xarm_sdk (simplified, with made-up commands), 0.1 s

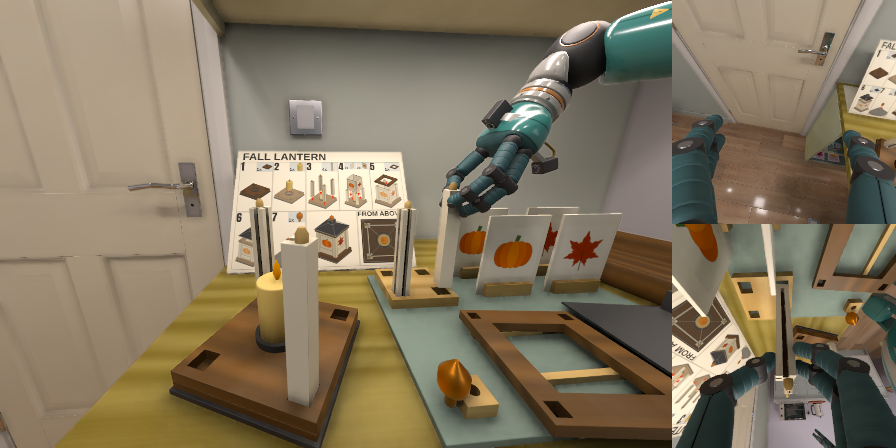R 524 -174 170, -6 61 -79, -99 -10 0, 15, tips 0 -15 145, 12 17 146, -12 16 147. L 318 472 316, 75 15 -64, 21 -98 1, 126, tips 0 75 145, 12 -74 147, -12 -74 147. Base. Head 0 14. Camera 201 0 215, 97 0 -24, 0 -100 0
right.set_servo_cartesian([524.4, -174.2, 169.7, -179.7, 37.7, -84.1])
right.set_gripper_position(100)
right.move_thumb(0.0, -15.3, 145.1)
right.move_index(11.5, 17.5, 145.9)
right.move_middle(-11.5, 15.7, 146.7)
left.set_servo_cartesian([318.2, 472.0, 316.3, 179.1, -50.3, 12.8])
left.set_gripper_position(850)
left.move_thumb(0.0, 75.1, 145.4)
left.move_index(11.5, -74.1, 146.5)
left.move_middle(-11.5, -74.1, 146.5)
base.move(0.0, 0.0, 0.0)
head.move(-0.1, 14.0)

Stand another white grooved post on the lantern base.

right.set_servo_cartesian([511.2, -166.0, 200.1, -179.7, 37.7, -86.1])
right.set_gripper_position(1)
right.move_thumb(0.0, -3.2, 140.3)
right.move_index(11.5, 9.9, 143.5)
right.move_middle(-11.5, 5.4, 143.3)
left.set_servo_cartesian([318.2, 472.0, 316.3, 179.1, -50.3, 12.7])
base.move(-0.2, 0.2, 0.0)
